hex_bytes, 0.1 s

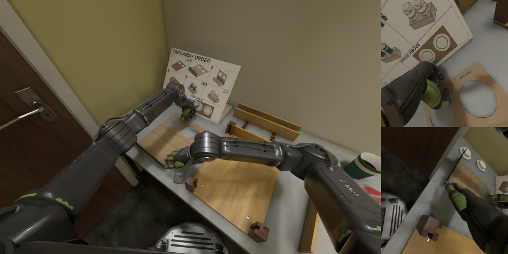R -15 516 234, 17 98 -13, -77 21 60, 30, tips 55 104 74, 26 144 96, 4 154 102, -17 145 97, -39 121 88. L -14 535 542, -13 98 -16, -61 -21 -76, 14, tips 17 -27 106, 17 -67 107, 6 -44 74, -10 -40 66, -22 -39 59. Base. Camera 1342, 0 74 68, 100 0 0

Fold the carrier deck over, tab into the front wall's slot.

8007F085C800800800B178008008008008008008008008008008008008008008008027FC823800800800DA3800800800800800800800800800800800800800800800800800800
